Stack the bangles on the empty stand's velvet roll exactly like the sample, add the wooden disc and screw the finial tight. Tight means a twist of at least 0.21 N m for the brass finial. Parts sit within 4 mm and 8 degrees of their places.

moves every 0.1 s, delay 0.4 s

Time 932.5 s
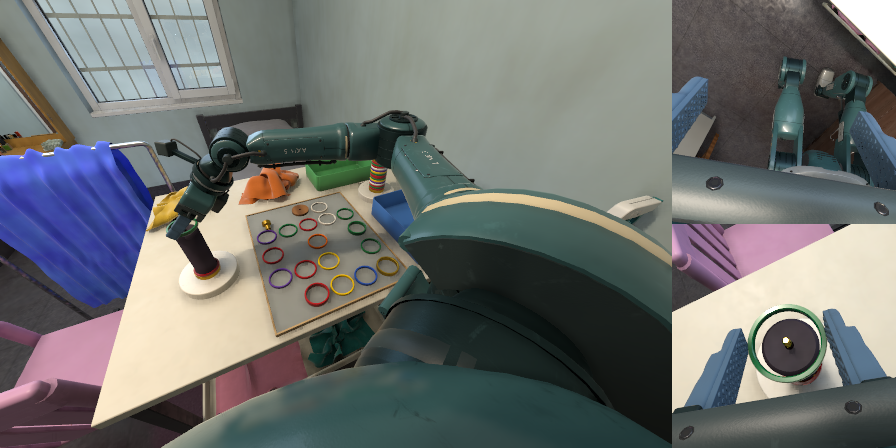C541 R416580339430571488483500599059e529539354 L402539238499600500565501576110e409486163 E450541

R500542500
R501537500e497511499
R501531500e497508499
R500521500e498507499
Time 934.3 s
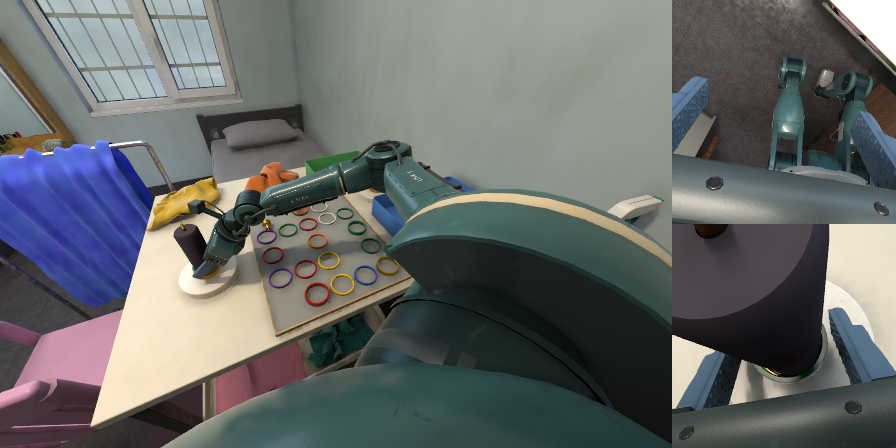C541 R416610339430571488483500599067e527551353 L402539238499600500565501576110e409486163 E450541

R547499517500510500500
R546503520499513500500
R546506521499513500500
R544507521500511500500
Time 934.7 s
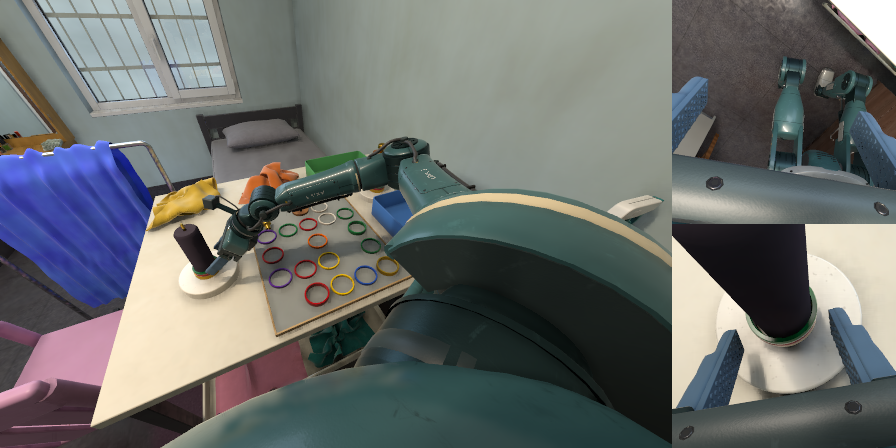C541 R426608341430570489484500599067e537550353 L402539238499600500565501576110e409486163 E450541

R536507517500508499500
R527506513500505499500
R514503506
R505501502
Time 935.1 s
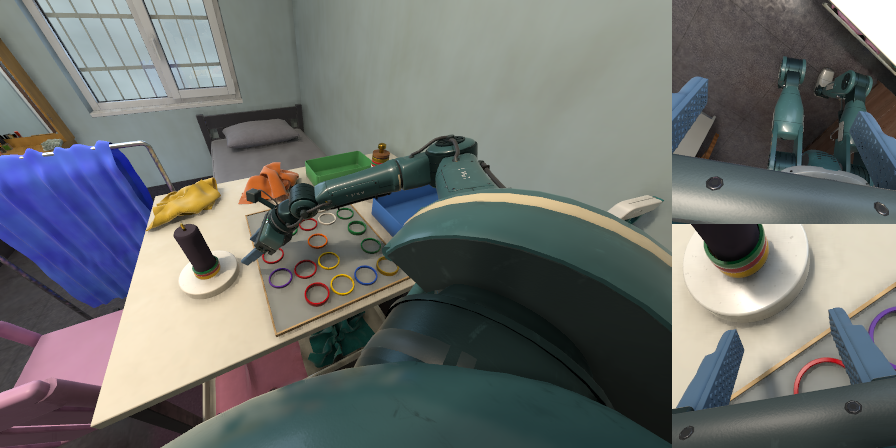C541 R446608349429570500501500600067e557548350 L402539238499600500565501576110e409486163 E450541

R500500500500500500500
hold
hold
R492508500
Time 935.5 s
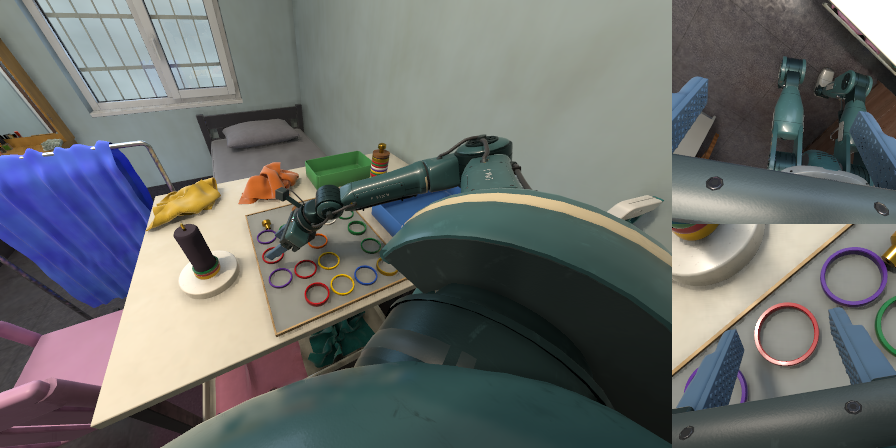C541 R457610355430571506509500600067e567546346 L402539238499600500565501576110e409486163 E450541

R486515499
R488518499e485506506
R495515500e489502504
R499510500e494501502
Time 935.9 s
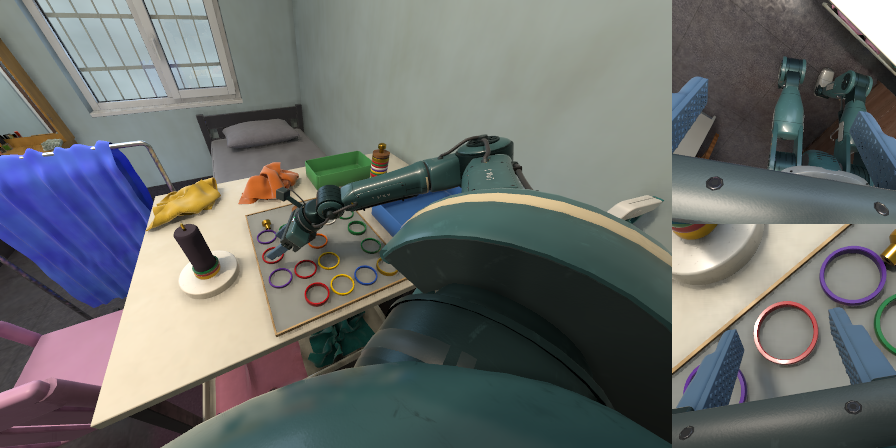C541 R457610355429571506509500600067e567546346 L402539238499600500565501576110e409486163 E450541

R500504500
R500501500
hold
R500500500500500500483
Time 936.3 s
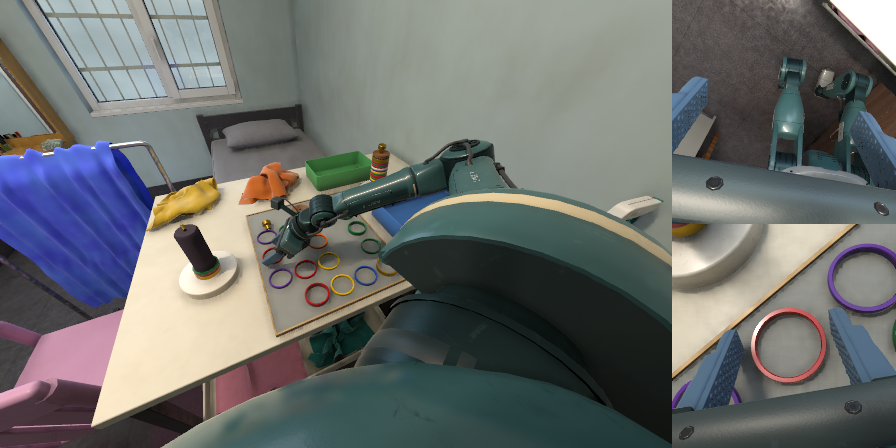C541 R453617355430571506509500600067e561549348 L402539238499600500565501576110e409486163 E450541

hold
R500500500
hold
hold
hold
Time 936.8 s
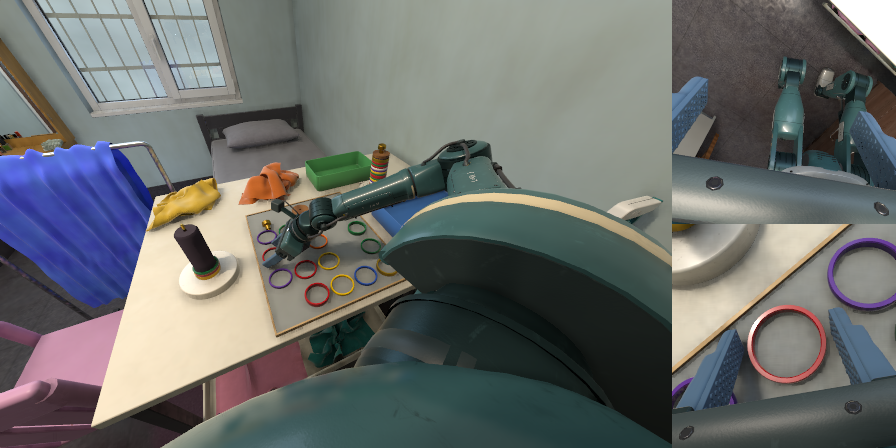C541 R453618355430571506509500600065e561549348 L402539238499600500565501576110e409486163 E450541

R499486500
R497470499
R490459496500498500500
R483457493500495500500
R477455491500493500500
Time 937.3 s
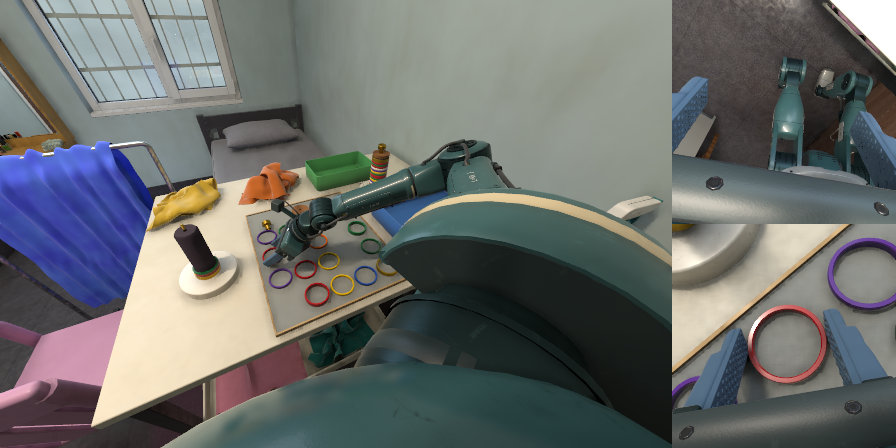C541 R453618355430571506509500600059e561549348 L402539238499600500565501576110e409487163 E450541

R476456490500493500500
R475456489500493500500
R474457489500493500500e478487508
R471461488500493500500
